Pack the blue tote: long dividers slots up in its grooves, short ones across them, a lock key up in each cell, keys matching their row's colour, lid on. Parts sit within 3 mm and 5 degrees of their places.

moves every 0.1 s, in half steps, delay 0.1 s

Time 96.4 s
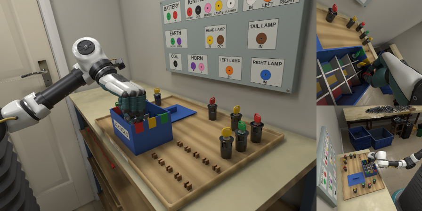C521 R478553366503597476589487457000t515538624i516553626m506545563r490543556l478542551e387541359

R498498501t501504499i501497499
Rt500499500i500501500
Rt500497500i499503500
Rt500496500i499503500
hold
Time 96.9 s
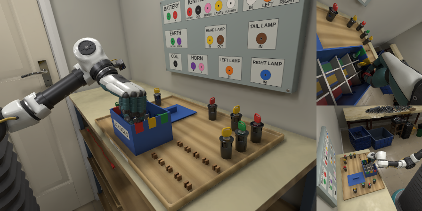C521 R478553366502597476590487457000t515535624i516555626m506545563r490543556l478542551e387541359

Rt500499500
Rt500502500i500502500
R496494499
R496482499
R498464501t500498500i499508500m500500502r500499501l500499501
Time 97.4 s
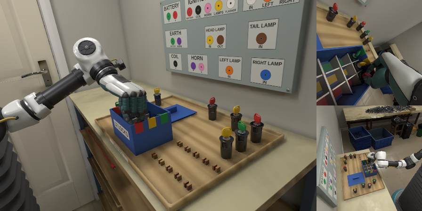C521 R478553366502597476590487457000t515535624i516556625m506545563r490543556l478542551e387541359

R497444512502496499500t500497500i498509500m500501504r501497503
R491438526507490498500t500497500i499506500m500500505r500498506l501498505
R484452558516474496500i499502500m500498508l501499504
R476474587524460494500i500499500m500498506r500500503l500500505
R470490616534448497500i500498500m500500503r500500502l500499504
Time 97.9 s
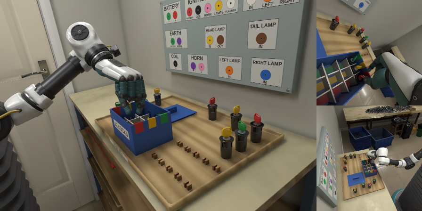C521 R477543373506598483593488466006t515533624i515564625m507544570r490540561l478540555e387540364

R467494632540442499500m500500502r500500502l501499504
R469496641541438501500m500500502r500500502
R471502639540438505500r500500502
R473512634539440509500r500500502
R476520624536444512500r500500502
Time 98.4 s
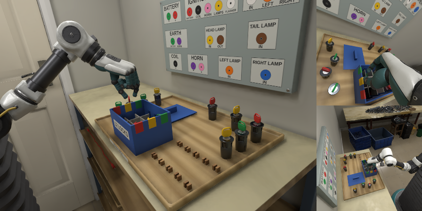C521 R470543406505598517599493511005t515532624i515562625m507543574r490540564l479539559e381541371

R480522594528458510500
R487514561519472507500
R492506529
hold
R498498501
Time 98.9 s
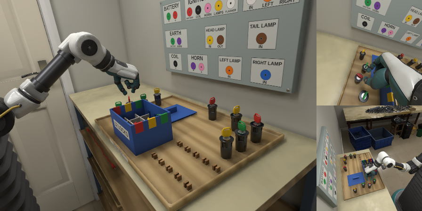C521 R467546423493594533593495535005t515532624i515562625m507544574r490540566l479539560e382540372

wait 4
R498498501
hold
hold
hold
R492508512500498500500
R487518523
R486530527
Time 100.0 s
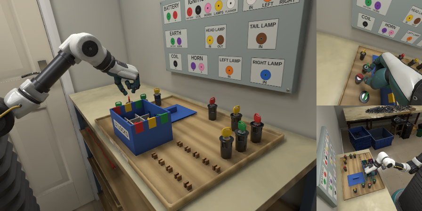C521 R466548425492594534593495536005t515532624i515562625m507544574r490540566l479539560e381540373

R490532522500500500500t500504500i500495500
R493526510
R495516503t500504500i501495500
Rt500504500i501495500
Rt500504500i501495500
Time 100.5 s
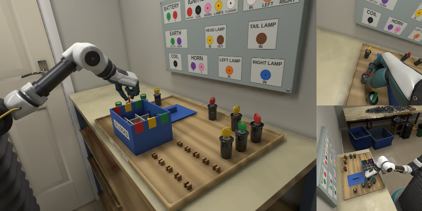C521 R465554428492594534593495536000t515536624i516557625m507544574r490540566l479539560e378541374

Rt500504500i501495500
Rt500504499i500495498
R498496501t501509497i501490496m500500497r500500497l500500498
R498494501t501514494i502486493
R498484501m500500497r500500497l501500497
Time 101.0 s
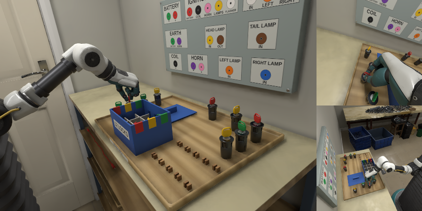C521 R465554428492594534593495536000t515538624i516554625m507544572r490540565l479539559e378541374

R498470499t502515495i502486495m500500497r500500497l501501497
R498440491500494500500m500500497r500500497
R498412479500484500500m500500497r500500497l500500498
R498394454500466500500t503514495m500500497r500500497l500500498
R498398433500450500500
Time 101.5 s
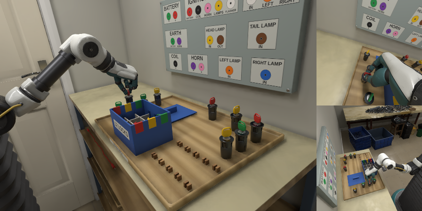C521 R465542426490594533591495542000t514539624i516554626m507544568r490540560l479540555e386538372

R499418415500438500500m500500497r500501497l500501498
R499442408499432502500
R496468403499428502500
R494484401499426502500t504514495m500501498r500501499l500501498
R495494407502430501500
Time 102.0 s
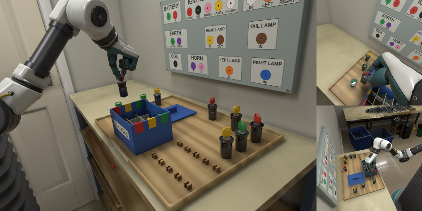C521 R464528405475594523558496582000t514539624i516554626m507544564r490541557l479540553e406528340

R497500422502440501500
R497506445502458501500r499501499
R496512470501476502500
R495510488499490502500
R497504497
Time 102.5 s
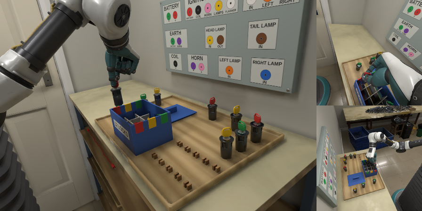C521 R464530390467594513524495597000t514539624i516554626m507545563r490542556l478541551e411521330

R498498499
hold
hold
R498510499501500502500
R498528499
R498550501
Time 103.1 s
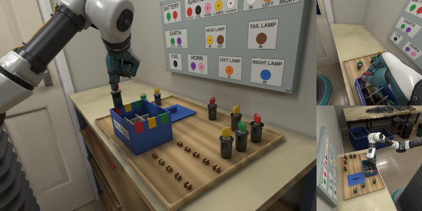C521 R464533389466593513523495597000t514539624i516554626m507545563r490542556l478541551e410522330

R498562501
R496568501
R496568501
R496554499
R498540501
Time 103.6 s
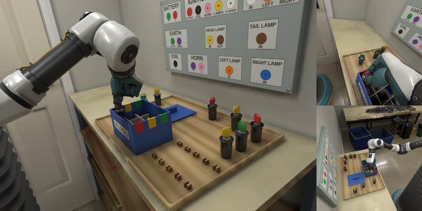C521 R464549390466593513523495597000t514539624i516554626m507545563r490542556l478541551e406527331

R498524501
R498514501
hold
hold
hold
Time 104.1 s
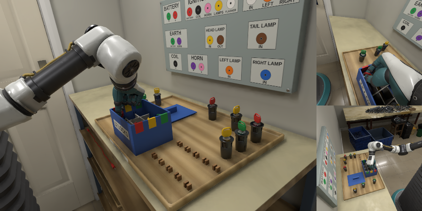C521 R464553390466593513523495597000t514539624i516554626m507545563r490542556l478541551e405528331

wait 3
R498498501499500502500t505514495r500501500
hold
R496500501t504510497i502489496
Rt501504499i501496499
Rt499499500i500501500r500499500
Rt499497500i499503500
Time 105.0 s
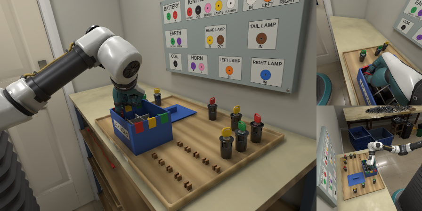C521 R463553390465593513523495597000t515538624i516554626m507545563r490543556l478541551e405528332

Rt499496500i499504500
hold
Rt500497500i500502500
hold
Rt500497500
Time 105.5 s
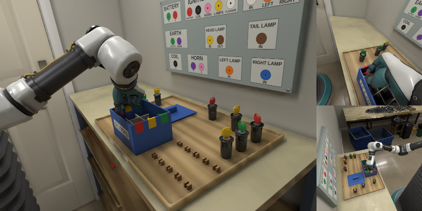C521 R464553390465593513523496597000t514536624i516558626m507545563r490542556l478541551e405528332

hold
R498494499t500496500
R498484501i499502500
R498470501t501494501i499505500m500500502r500500502l500499501
R495450509501500496500t501495501m500498504r500500504l500499503
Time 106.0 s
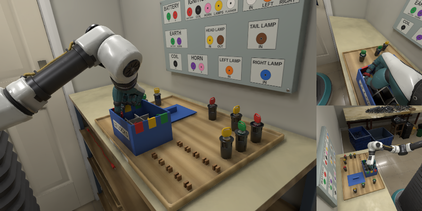C521 R464551390465593513523496597005t514532624i516559626m507545563r490542556l478541551e405527331

R492438521500500492500t501499501m500499507r500499503l501497504
R484450550497500481500t500502500i500502500m500500504r500499506l501499505
R478472577497500468500m500500502
R474500601495502459500m499500502r500500504l500500503
R473514605496502455500r500500502
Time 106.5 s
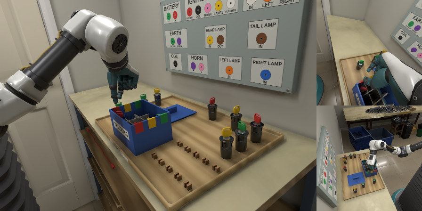C521 R462543402483598511522493597006t515532624i516562625m507544569r490541564l479539557e402532342

R476516585496502463500m500500502r500500502l500500502
R482510555497502474500i500499500m500500502
R493502525m500500502l501500502
Rm500500502r500500501
Rm500500502
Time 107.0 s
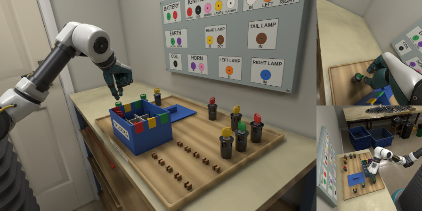C521 R459546415501600509522491597006t515532624i516562625m506543572r490540566l479539560e392538358

Rm500500502
hold
R493502502
R487514503501498498500
R484526504
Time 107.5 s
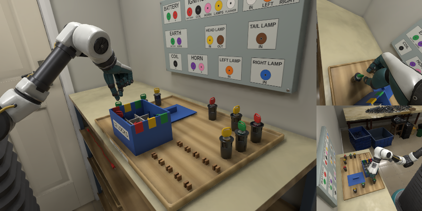C521 R459548415502600509522491597005t515532624i516562625m506543574r490540566l479539560e392539358

R487534503
R491530504t500505500i500495500
R493522502
R496510501t500505500i500495500
Rt500505500i501495500
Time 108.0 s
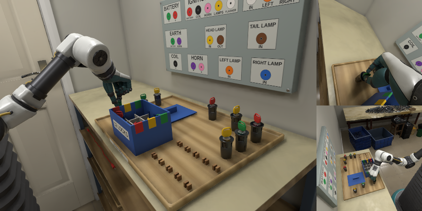C521 R457554415502600509521491597000t515536624i516557626m506543574r490540566l479539560e388541357

Rt500505500i501495500
Rt500501500i500497500
Rt501505498i501494498m500500499r500500499l500500499
R498496501t501510496i502489495m500500497r500500497l500500497
R498488501t502515494i503486493
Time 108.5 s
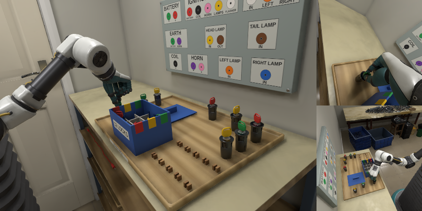C521 R457554415502600509522491597000t515538624i516554626m506543573r490540565l479539559e388541357

R498478501i502487494m500500497r500500497l501500497
R505454497i502486495m500500497r500500497l501501497
R516422488500502500500m500500497
R539396471500506500500m500500497r500500497l500500498
R566390450500512500500m500500497r500500497l500500498
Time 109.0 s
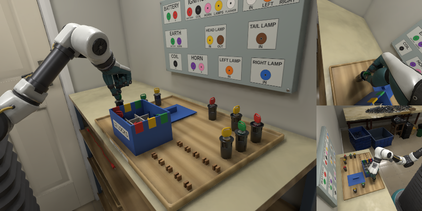C521 R460542413502600509523490597000t515539624i517554626m506543568r490540561l479540555e395537356

R584408438500514500500
R586436437500514500500m500500497r500501497l500501498
R568470450500512500500
R542496470
R516508486500504500500m500501498r499501499l500501499
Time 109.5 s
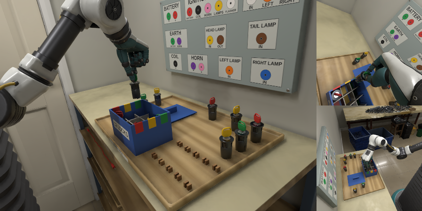C521 R478530400502600509533491594000t515539624i517554626m506544565r490541557l479540552e409525346

hold
hold
Rm500501499r500501499l500501499
hold
R498500501
R498512501501500498500
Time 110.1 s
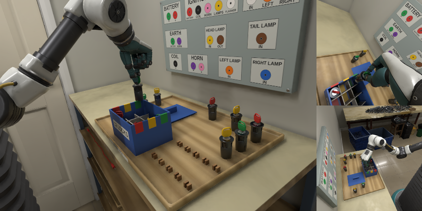C521 R479531399503600509533491594000t515539624i517554626m506545563r490542556l478542551e409525346

R496526501503498497500
R496546499504498495500
R495560496505500495500
R495570496505500495500
R495566496505500497500
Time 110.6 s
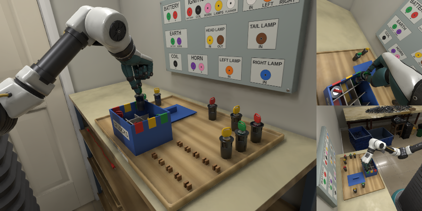C521 R479543399505599512532487594000t515539624i517554626m506545563r490542556l478542551e404530342

R496554499505500497500
R498540499505500497500
R496526499
R498512499
hold
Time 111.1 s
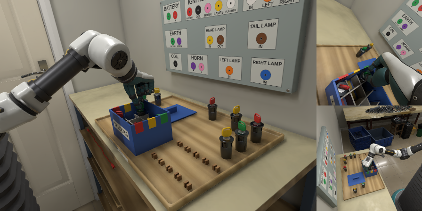C521 R478553399507599515532484593000t515539624i517554626m506545563r490542556l478542551e400533339

R498498501
hold
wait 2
R496498501500502500500
hold
R498500501t501510497i501489496
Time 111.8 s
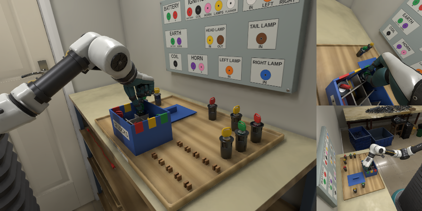C521 R478553399507599515533484593000t515539624i517554626m506545563r490542556l478542551e400534339

R498498501t500503499i500496499
Rt500499500i500501500
Rt500497500i500503500
Rt500497500i500503500
hold
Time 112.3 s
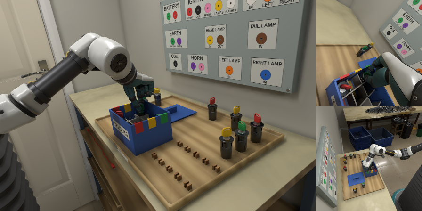C521 R478553399507599515533483593000t515536624i516557626m506545563r490542556l478542551e400534340

Rt501500500
Rt500501500
R498494501t500501500i500501500
R498484501
R498470501t500497500i499505500m500500501r500500501l500500501
R500452508i499506499m500498504r500500503l500498504
R501442517t500496500i499504500m500497506r500499504l500499503
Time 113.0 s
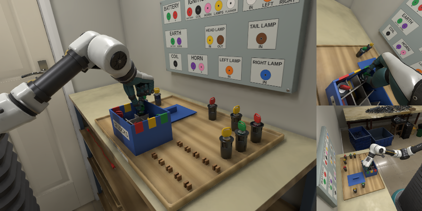C521 R478550399507599515533483593003t515535624i516560626m507545563r490542556l478542551e401533340

R511450543i500502500m500499504r500498507l501499504
R519468567498502501500m500500503r500500504
R526486599495502503500i500499500m500500502r500501504l501498504
R532494617495504503500m500500502r500500502
R537498629495504503500m500500502r500500502l501499503
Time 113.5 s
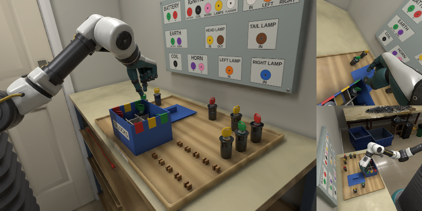C521 R483543413506599513534486593006t515532624i516563626m507543569r490542563l479540557e406526361

R537500629495504503500m500500502r500499501l500500502
R532506615495502503500m500500502r500499501
R528516599496502501500m500500502r500499501l500500501
R521518574m500500502
R513512551498502499500m500500502
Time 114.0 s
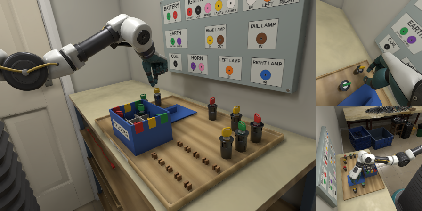C521 R491545441502600509536490593006t515532624i516562626m507543572r490540566l479539559e411507384

R507504527
R501498511499502498500
hold
hold
hold
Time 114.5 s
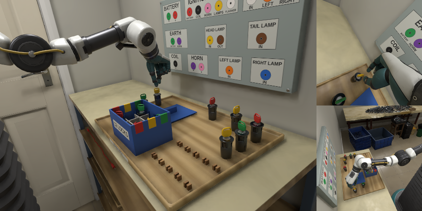C521 R493547446503600508537491593006t515532624i515562626m507543574r490540566l479539560e412503387

R493508504502500501500
R488518507
R486530506
R488530505t500504500i501495500
R491528502
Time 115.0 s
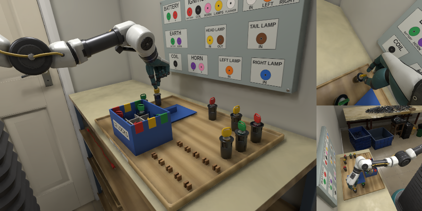C521 R491551447503600509537491592006t515532624i516562626m507543574r490540566l479539560e411505387

R494516500t500504500i501494500
R496504499t500504500i500494500
Rt500504500i500495500
Rt500504500
Rt500504499i501494498
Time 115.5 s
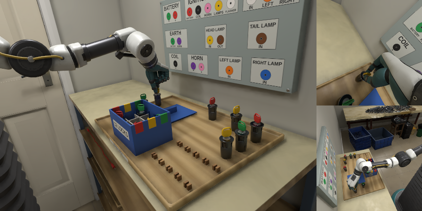C521 R491554447503600509537490592000t515537625i516555626m507543574r490540566l479539560e411506387

Rt501509496i502489495m500500498r500500498l500500498
R498492501t502514494i503484493m500500497r500500497l501500497
R498484501i502486494m500500497
R496468499t501514495m500500497r500500497l501501497
R490436485501502498500m500500497r500500497
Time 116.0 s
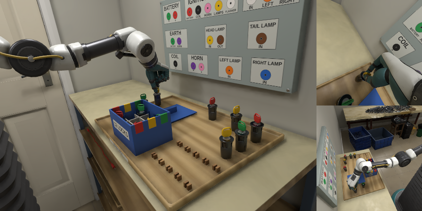C521 R491553447503600509537491592000t516538624i516553625m507543571r490540563l479539557e411506387

R482406468501504498500m500500497l500500498
R473396441500508500500m500500497r500500497l500500498
R466404422499510502500
R460424399499510502500m500500497r500501497l500501498
R452442381500512500500
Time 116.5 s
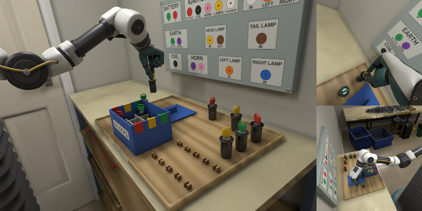C521 R486533435504599509542490590000t516538624i516553625m507543567r490540559l479540554e408517379

R446468367498514501500
R443484362498516501500m500501498r500501498l500501498
R447494371499514502500
R452500383499512502500
R462506413499510502500m500501499r499502499
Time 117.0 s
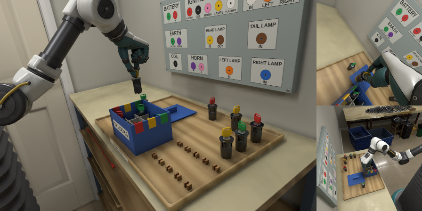C521 R475528405505599509552490585000t516538624i516553625m507544564r490542556l478541551e403531350

R476512445
R486512475
hold
hold
hold
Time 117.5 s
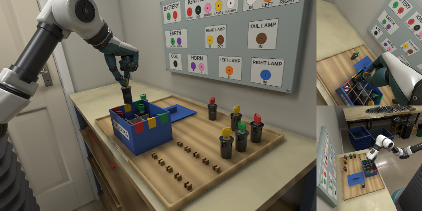C521 R470530395505600508555490583000t516538624i516553625m507545563r490543556l478541551e401532339

hold
R498512499498502501500
R500528500496502501500
R499552502
R498562501
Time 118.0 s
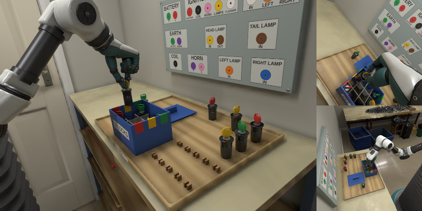C521 R471534394504600507556492583000t516538624i516553625m507545563r490543556l478541551e399534340

R496570501
R496566499
R498554499
R498540501
R498524501
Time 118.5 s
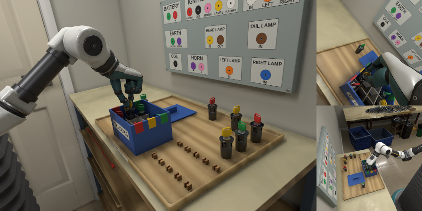C521 R471550394504600506556492583000t516538624i516553625m507545563r490543556l478541551e393538339

R498512501
R498502501
hold
hold
R498496499
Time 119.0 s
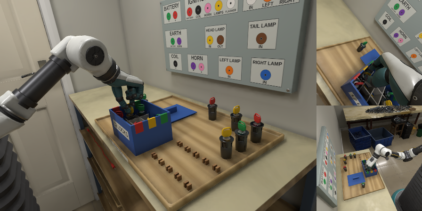C521 R471553395504600506556492583000t516538624i516553625m507545563r490543556l478541551e392539339

hold
hold
R496498501500498500500
R496500501
Rt500514495
Rt500507498i501493498
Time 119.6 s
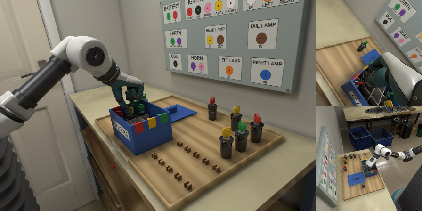C521 R471553394504600506555492583000t516538624i516553625m507545563r490543556l478541551e392539339

R498498501t501500500i500499500
Rt500498500i500502500
Rt500497500i500502500
hold
Ri500501500
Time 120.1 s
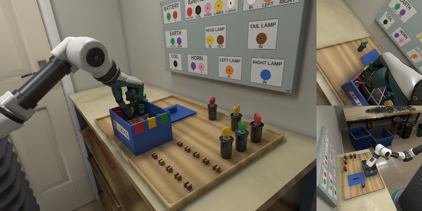C521 R471554394504600506555492583001t516535624i516556626m507545563r490543556l478541551e392539339

hold
hold
R498488499
R498474501
R498456506500498500500t500498500i499503500
R500440515500492500500
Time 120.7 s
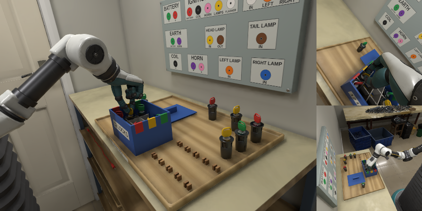C521 R471550395504600506555492583002t516534624i516556625m507545563r490543556l478541551e393538339

R507444535500478500500t500498500
R514462562500462500500i500503500m500498503r500498504l500500503
R521484589502446501500i500503500m500499504l500499503
R527494605502434501500m499499507r500498507l501498506
R526500607502432501500r500500504l500499503
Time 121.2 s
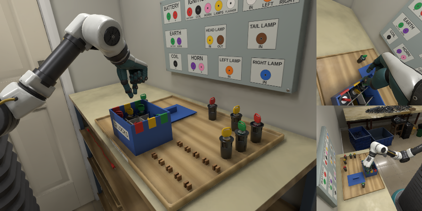C521 R475543410501600508524492597005t515532624i516561625m507544567r490541560l478540554e404529356

R521506595501440498500r500500503
R517512580501450498500m500500502r500500502l500500502
R513514566502458499500m500500502r500500502
R510512553502466501500m500500502r500500502
R505508535500478500500m500500502r500500502l501500502
